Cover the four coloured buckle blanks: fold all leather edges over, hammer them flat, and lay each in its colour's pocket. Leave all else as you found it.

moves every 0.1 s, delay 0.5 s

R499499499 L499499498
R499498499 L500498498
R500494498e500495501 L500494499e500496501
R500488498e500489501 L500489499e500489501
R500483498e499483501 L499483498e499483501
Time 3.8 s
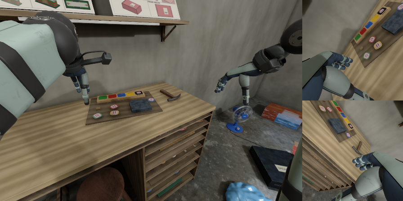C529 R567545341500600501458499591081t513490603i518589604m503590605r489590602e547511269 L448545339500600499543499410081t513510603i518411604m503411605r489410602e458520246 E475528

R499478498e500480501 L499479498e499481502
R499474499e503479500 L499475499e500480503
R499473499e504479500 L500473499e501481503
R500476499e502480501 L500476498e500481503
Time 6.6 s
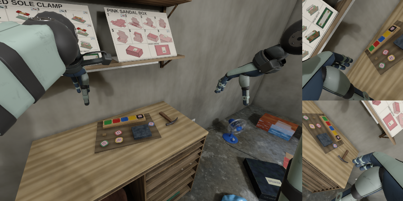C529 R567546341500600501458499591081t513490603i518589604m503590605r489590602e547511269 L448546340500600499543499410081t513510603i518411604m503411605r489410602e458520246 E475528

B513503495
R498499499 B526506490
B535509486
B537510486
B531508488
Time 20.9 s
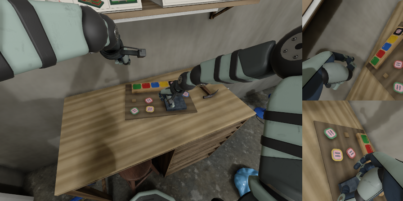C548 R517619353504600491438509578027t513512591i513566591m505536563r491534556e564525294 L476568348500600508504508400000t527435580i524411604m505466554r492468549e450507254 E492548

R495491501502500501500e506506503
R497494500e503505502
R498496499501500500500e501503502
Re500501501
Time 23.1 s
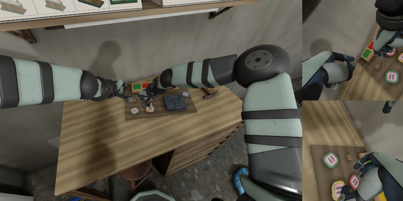C548 R490625357502600499437502578027t513512591i513566591m505536563r491534556e553539305 L467604343502598518493518402000t527435580i524411604m505466554r492468549e440513266 E492548

R486509499 L493530495503502500500
R489507499 L494523496502502500500
R494504499 L496513497
hold
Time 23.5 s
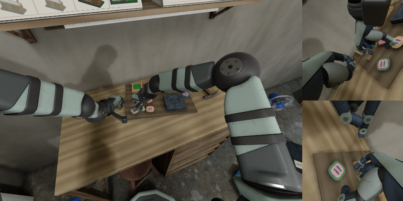C548 R481632357501600498438502578027t513512591i513566591m505536563r491534556e545545307 L462623341504597524488524404000t527435580i524411604m505466554r492468549e434523277 E492548

L501499499
hold
hold
hold
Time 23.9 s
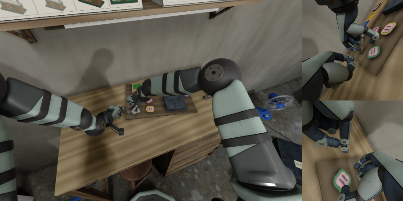C548 R476636357501600498438502578027t513512591i513566591m505536563r491534556e541548308 L459635339505596527484527405000t527435580i524411604m505466554r492468549e430531283 E492548

R501500500 L502499500
R502500500 L503499500
hold
hold
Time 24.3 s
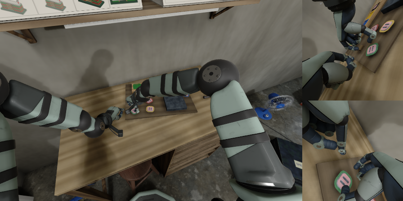C548 R476636358501600499438502578027t513512591i513566591m505536563r491534556e540548308 L459636339505596527484527405000t527435580i524411604m505466554r492468549e430532283 E492548

hold
R502506501t500502500i500498500
R504513504500501500500m500500499r500500499
R504516504t500504499i500496499m500500498r500500498
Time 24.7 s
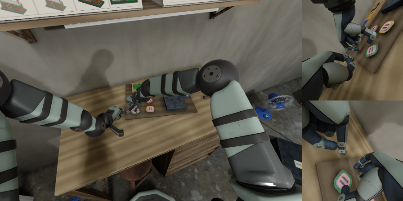C548 R476636358501600499438502578027t513512591i513566591m505536563r491534556e541548308 L459636339505596527484527405000t527435580i524411604m505466554r492468549e431531283 E492548

R503514503500501500500t500501500i500499500m500501500r500500499
R502511501500501500500t500502500i500498500m500501500
R501508500t500499500i500501500m500500501r500500501
Ri500499500
Rt501500500i500501501
